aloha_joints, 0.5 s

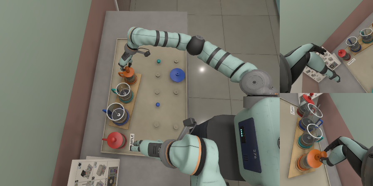R joints 61 59 -28 62 113 -90 -6, 615 -368 1057, 0 0 -100, 77 64 0, 11, tips 11 23 104, 13 55 105, 6 38 53. L joints 136 50 -88 93 130 -99 102, 466 33 1311, 0 0 -100, -100 0 0, 81, tips 13 10 103, 18 -89 104, 3 -90 105. Torso joints 285. Base. Camera 462 37 1854, 8 -31 -95, -100 -7 -7
[2.379, 0.881, -1.538, 1.629, 2.264, -1.731, 1.782, 1.00, 0.013, 0.010, 0.103, 0.018, -0.089, 0.104, 0.003, -0.090, 0.105, 1.070, 1.024, -0.482, 1.085, 1.965, -1.574, -0.101, 0.13, 0.011, 0.023, 0.104, 0.013, 0.055, 0.105, 0.006, 0.038, 0.053, 0.285, 0.000, 0.000, 0.000]

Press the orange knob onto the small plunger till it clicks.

[2.380, 0.883, -1.538, 1.633, 2.264, -1.731, 1.784, 1.00, 0.013, 0.010, 0.103, 0.018, -0.089, 0.104, 0.003, -0.090, 0.105, 1.064, 1.027, -0.481, 1.093, 1.964, -1.571, -0.099, 0.26, 0.012, 0.016, 0.104, 0.013, 0.062, 0.105, 0.006, 0.036, 0.060, 0.285, 0.000, 0.000, 0.000]
